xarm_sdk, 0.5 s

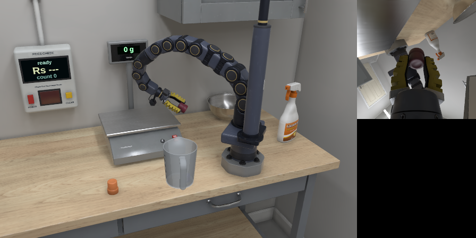R 317 -89 167, -81 -27 -53, -7 -84 54, 29. Camera -245 1134 721, 38 -82 -42, -91 -42 1
arm.set_servo_cartesian([316.5, -88.8, 167.1, 134.0, 40.8, -39.0])
arm.set_gripper_position(278)

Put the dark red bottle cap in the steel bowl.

arm.set_servo_cartesian([275.0, -205.6, 154.5, 132.0, 40.8, -42.6])
arm.set_gripper_position(56)
